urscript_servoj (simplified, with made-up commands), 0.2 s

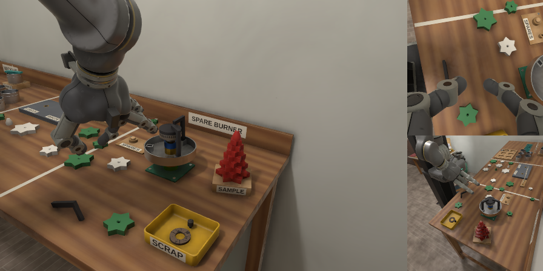R joints -2 -1 -42 136 11 71 -71, 362 -94 963, 16 46 -87, 98 -18 8, 24, tips 0 -25 176, 30 124 157, 0 23 178, -30 124 157. Torso joints 685. Camera 64 -576 1239, 74 52 -43, 59 -80 5
servoj([-0.0268, -0.0141, -0.7404, 2.3792, 0.2000, 1.2334, -1.2358])
rq_move(214)
set_thumb([0.000, -0.025, 0.176])
set_index([0.030, 0.124, 0.157])
set_middle([0.000, 0.023, 0.178])
set_ring([-0.030, 0.124, 0.157])
set_torso([0.685])

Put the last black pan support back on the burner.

servoj([0.0551, 0.1525, -0.7727, 2.3710, 0.2147, 1.3967, -1.6156])
set_thumb([0.000, -0.024, 0.176])
set_index([0.030, 0.124, 0.158])
